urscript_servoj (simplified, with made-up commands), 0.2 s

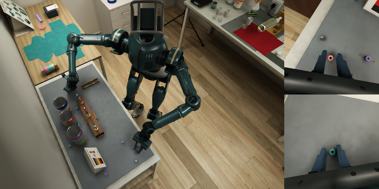R joints 97 69 -120 100 -117 84 129, 421 -491 36, -1 -50 -87, -100 1 0, 26. L joints 87 43 -103 84 -107 48 35, 620 221 59, 48 -14 -86, -27 -96 1, 26. Torso joints 359. Base. Camera 921 413 1287, -48 -24 -84, -44 90 -1
right: servoj([1.6866, 1.2024, -2.0979, 1.7519, -2.0468, 1.4595, 2.2441])
right: rq_move(195)
left: servoj([1.5251, 0.7500, -1.8063, 1.4702, -1.8743, 0.8411, 0.6043])
left: rq_move(196)
set_torso([0.359])
set_base([0.000, 0.000, 0.0000])

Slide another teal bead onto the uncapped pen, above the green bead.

right: servoj([1.6689, 1.1943, -2.1026, 1.7478, -2.0622, 1.4462, 2.2628])
set_base([0.000, 0.000, 0.0001])
